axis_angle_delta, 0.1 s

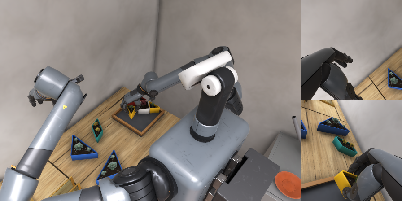R 553 -216 119, -1 -1 -100, 64 77 -1, 30, tips 16 22 123, 25 66 124, 6 71 125, -14 43 57. L 521 198 469, -1 0 -100, -100 0 1, 96, tips 17 13 122, 29 -106 123, 6 -107 125, -18 -107 121. Base. Camera -105 417 1117, 45 -54 -71, -73 -68 6

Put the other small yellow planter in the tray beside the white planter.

right position: 1.1 -1.5 -0.2; rotation: 0.03 -0.04 -1.00 15.5; gripper: 1.5; thumb: 0.2 1.7 -0.4; index: -0.1 -0.7 -0.2; middle: 0.0 -1.1 -0.4; ring: 0.0 -0.1 0.0
left position: 0.0 0.0 0.0
base: 0.0 0.0 0.0
